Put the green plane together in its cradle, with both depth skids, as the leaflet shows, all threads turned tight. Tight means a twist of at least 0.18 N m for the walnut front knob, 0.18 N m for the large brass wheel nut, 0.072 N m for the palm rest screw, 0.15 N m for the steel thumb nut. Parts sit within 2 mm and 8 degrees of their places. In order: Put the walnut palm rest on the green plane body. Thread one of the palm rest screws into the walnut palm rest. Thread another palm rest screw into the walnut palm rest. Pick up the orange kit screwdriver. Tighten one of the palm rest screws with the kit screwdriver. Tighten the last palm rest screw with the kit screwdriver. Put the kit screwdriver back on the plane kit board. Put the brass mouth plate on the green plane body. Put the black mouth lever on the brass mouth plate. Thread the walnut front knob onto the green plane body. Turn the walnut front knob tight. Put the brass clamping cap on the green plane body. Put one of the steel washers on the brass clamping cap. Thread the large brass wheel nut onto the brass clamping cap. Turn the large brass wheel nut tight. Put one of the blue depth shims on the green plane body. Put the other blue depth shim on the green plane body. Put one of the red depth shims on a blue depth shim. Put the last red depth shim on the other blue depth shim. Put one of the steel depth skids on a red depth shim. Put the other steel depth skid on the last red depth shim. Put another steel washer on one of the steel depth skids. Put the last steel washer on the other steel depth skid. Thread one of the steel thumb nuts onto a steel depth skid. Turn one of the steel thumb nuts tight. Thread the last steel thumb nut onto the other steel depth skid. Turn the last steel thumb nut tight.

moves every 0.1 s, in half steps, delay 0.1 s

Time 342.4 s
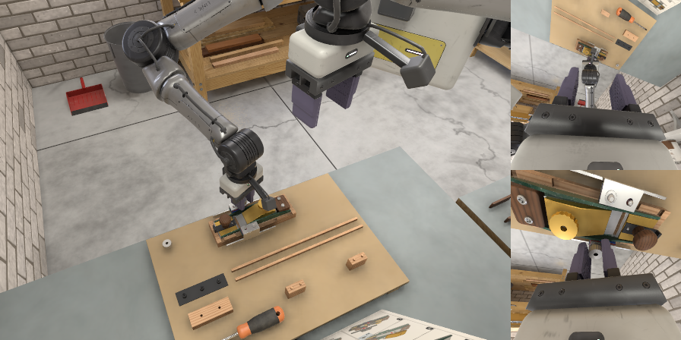C549 R495681383499600501418500443021e443613442 L524576347500600500421500439052e602531321

R502506498498620500500e511528517
R502506498500622500500
R502506498500622500500
R500506500498622500500
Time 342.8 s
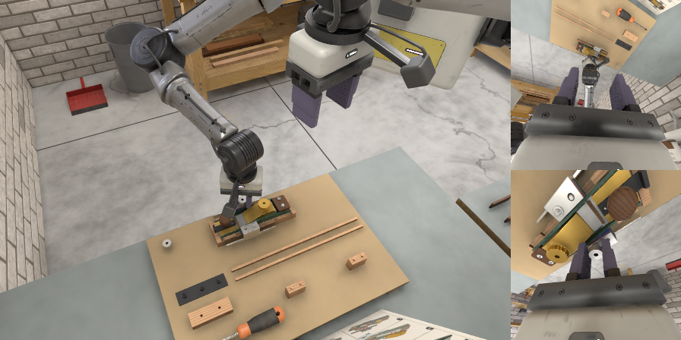C549 R495681383500600501408499538020e446619446 L524576347500600500421500439052e602531321

R502506502498620500500e515530519
R502506502500622500500
R502506500500622498500
R502504500500622498500e519532517
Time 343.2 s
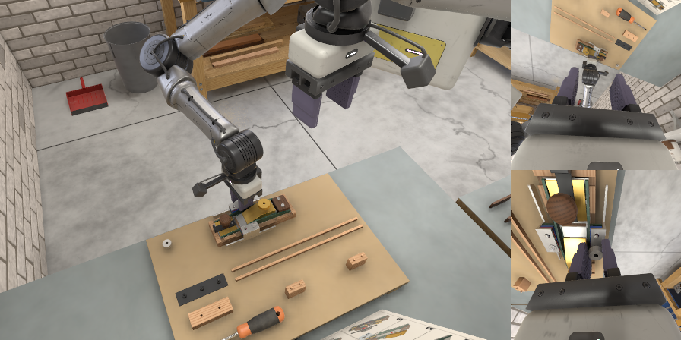C549 R495681383500600500462500592021e449626451 L524576347500600500421500439052e602531321

R502504500500622500500
R500504498500614500500
R502502500500572500500
R502502500500528500500
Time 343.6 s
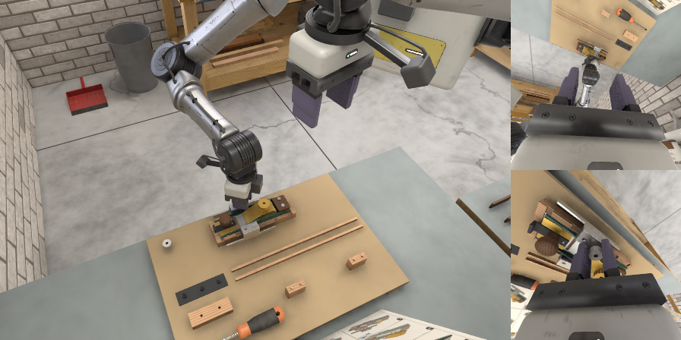C549 R495681383501600500534500594020e453632454 L525576347500600500421500439052e602531321

R500502500
hold
hold
R500502500500502500510
R500502500500502500507
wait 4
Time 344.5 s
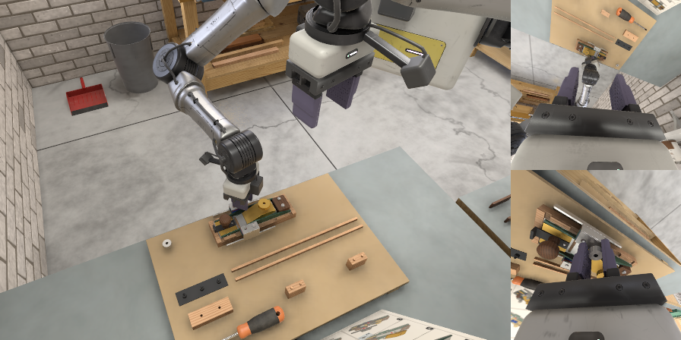C549 R495681383501600500536500593020e453632454 L524576347500600500421500439052e602531321

hold
hold
R500492500
R500478500
